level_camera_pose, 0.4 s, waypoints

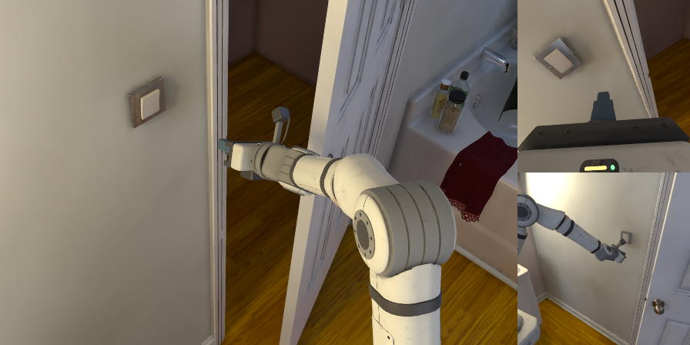R -30 823 878, -62 39 68, 78 41 48, 0. Camera 2016, 3 72 70, 100 -5 0
R493706469438539568578541548000

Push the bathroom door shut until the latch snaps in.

R527716471444538573568572515000
